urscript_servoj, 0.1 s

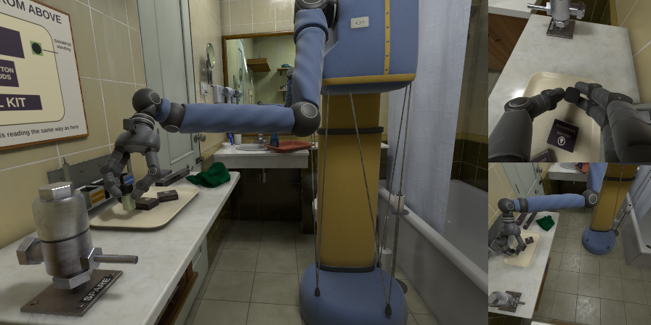R joints 38 3 72 84 -44 -87 59, 801 -742 66, 62 3 -79, 6 -100 1, 17, tips 0 -20 176, 15 18 177, -15 21 178. Torso joints 941. Base. Camera 1367 -398 254, -97 -12 -21, -11 99 -4
servoj([0.6600, 0.0550, 1.2520, 1.4594, -0.7643, -1.5181, 1.0211])
rq_move(227)
set_thumb([0.000, -0.020, 0.176])
set_index([0.015, 0.018, 0.177])
set_middle([-0.015, 0.021, 0.178])
set_torso([0.941])
set_base([0.000, 0.000, 0.0000])

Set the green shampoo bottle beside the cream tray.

servoj([0.6449, 0.0115, 1.2950, 1.5919, -0.7759, -1.5562, 1.0079])
rq_move(252)
set_thumb([0.000, -0.015, 0.173])
set_index([0.015, 0.015, 0.176])
set_middle([-0.015, 0.015, 0.176])
set_base([0.000, 0.000, -0.0002])
